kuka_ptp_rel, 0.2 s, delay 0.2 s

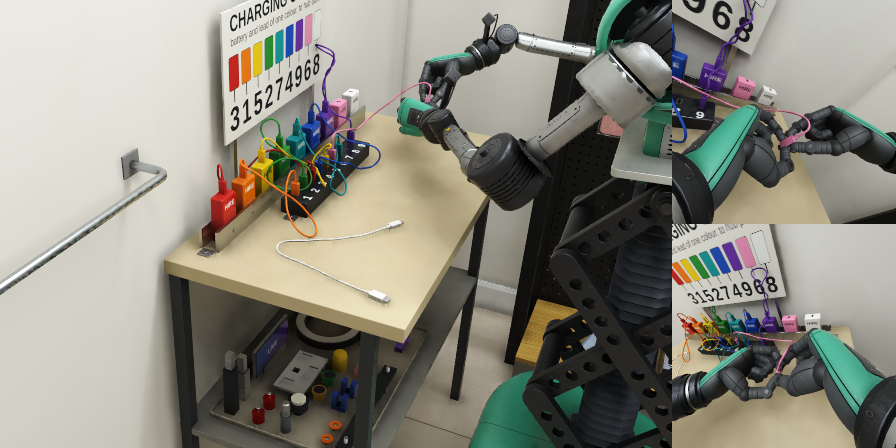R joints 0 44 -4 107 78 -44 22, 484 -209 120, 6 77 -63, 100 -7 2, 1, tips 15 34 125, 18 56 126, 6 44 63, -10 41 57, -22 42 51. L joints 42 13 -73 79 -16 -10 136, 485 -205 98, -2 -95 -31, -100 3 -3, 3, tips 17 -34 106, 18 -58 107, 6 -45 63, -10 -43 56, -22 -41 51. Torso joints 309. Base. Camera 28 1398 744, 33 -80 -50, -92 -40 4

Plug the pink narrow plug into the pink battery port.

R: GRIP(5.4)
R: SET_thumb({thumb_x -1.4, thumb_y -21.9, thumb_z 5.9})
R: SET_index({index_x -2.4, index_y 22.8, index_z 6.6})
R: SET_middle({middle_x 0.0, middle_y 0.3, middle_z 3.9})
R: SET_ring({ring_x 0.1, ring_y -1.1, ring_z 6.5})
R: SET_little({little_x 0.4, little_y -1.4, little_z 6.3})
L: GRIP(0.0)
